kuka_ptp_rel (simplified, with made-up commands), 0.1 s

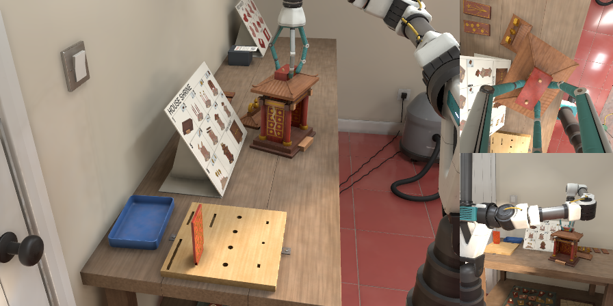R joints 143 79 -119 86 -83 108 24, 461 -512 241, 0 0 -100, -95 31 0, 51, tips 0 -34 202, 24 18 203, -26 18 202. Torso joints 289. Base. Camera 334 907 724, 20 -85 -49, -98 -22 -2

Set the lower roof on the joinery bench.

PTP_REL {A1 0.23, A2 1.05, A3 0.69, A4 -2.38, A5 -1.76, A6 1.12, A7 -4.60}
GRIP(36.1)
